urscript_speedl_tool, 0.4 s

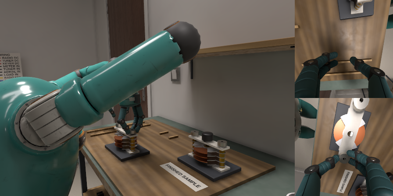R -67 227 760, 1 100 0, 66 0 75, 18, tips 0 -19 145, 12 15 146, -12 17 146. L -148 222 1009, 0 100 1, -93 0 -37, 29, tips 0 24 146, 12 -23 147, -12 -22 147. Base. Camera 346, -1 15 99, 100 4 0

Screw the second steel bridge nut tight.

speedl(in_tool([0.005, 0.000, 0.000, 0.02, -0.01, 2.22]), a=5) # right
rq_move(248) # right
set_thumb([0.000, 0.000, 0.000]) # right
set_index([0.000, 0.000, 0.000]) # right
set_middle([0.000, 0.000, 0.000]) # right
speedl(in_tool([0.000, 0.000, 0.000, 0.00, 0.00, 0.00]), a=5) # left
rq_move(196) # left
set_thumb([0.000, 0.000, 0.000]) # left
set_index([0.000, 0.000, 0.000]) # left
set_middle([0.000, 0.000, 0.000]) # left
set_base([0.000, 0.000, 0.000])
